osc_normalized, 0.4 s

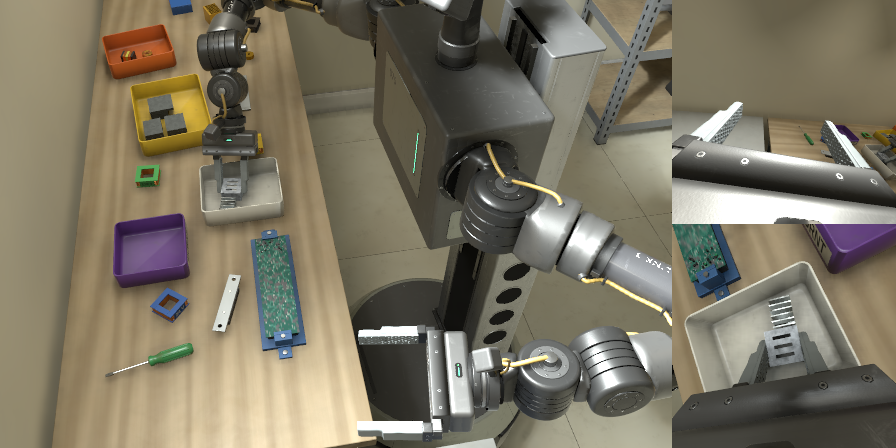R 443 -181 30, 14 51 -85, 96 -28 0, 41. L 333 477 328, 96 -28 -7, -28 -96 -1, 110. Base. Camera 453 827 1049, -15 -63 -76, -97 24 -1

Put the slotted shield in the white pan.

[0.000, 0.002, -0.028, 0.000, 0.000, 0.000, 0.02, 0.000, 0.000, 0.000, 0.000, 0.000, 0.000, -1.00, 0.000, 0.000, 0.000]
